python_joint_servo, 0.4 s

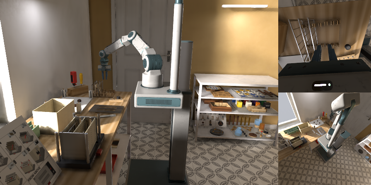R joints 69 63 42 72 -42 61 -111, 495 -462 165, -1 1 -100, -100 2 1, 20. Torso joints 598. Base. Camera 74 1491 623, 5 -96 -29, -100 -6 1
arm.servo_j([1.197, 1.101, 0.726, 1.248, -0.740, 1.068, -1.945])
arm.gripper.move(0.020)
torso.move(0.598)
base.move(0.000, 0.000, 0.000)

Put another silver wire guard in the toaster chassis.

arm.servo_j([1.188, 1.136, 0.720, 1.159, -0.738, 1.101, -1.993])
